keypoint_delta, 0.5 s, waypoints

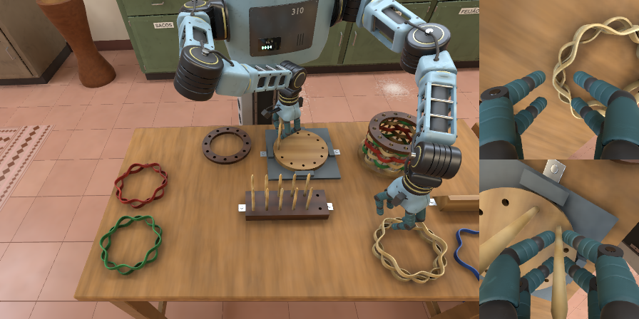R 122 680 697, 0 100 0, -45 0 89, 6, tips 19 -12 131, 19 11 132, -19 7 131, -19 -8 131. L 364 665 361, 0 100 0, 50 0 -87, 31, tips 19 24 131, 19 -23 131, -19 -23 131, -19 23 131. Base. Camera 742, -4 76 65, 100 5 0

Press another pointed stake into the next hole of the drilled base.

R503399486505501490492500513t500494500i500508499m500510500r500491500 L500500500502499496498499504t500500500i500500500m500500500r500500500 B500500500
